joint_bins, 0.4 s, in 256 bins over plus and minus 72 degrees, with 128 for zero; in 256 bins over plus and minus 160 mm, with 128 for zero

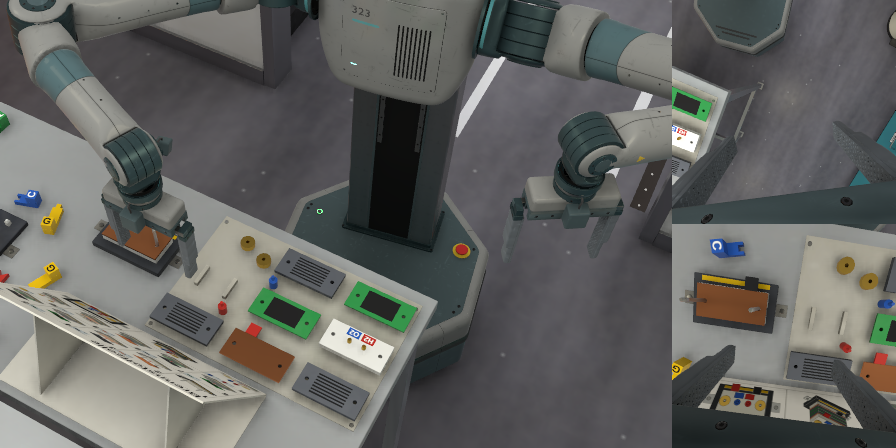R joints 99 49 -96 106 -85 89 -113, 587 -275 970, 0 0 -100, 17 99 0, 128. L joints 129 66 -110 124 111 -95 79, 449 361 1091, 0 0 -100, -39 92 0, 128. Torso joints 678. Base. Camera 1325 264 2279, -56 -17 -81, -31 95 2

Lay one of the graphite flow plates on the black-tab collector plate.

121 114 124 114 123 121 128 255 128 128 128 128 128 128 128 255 129 128 128 128
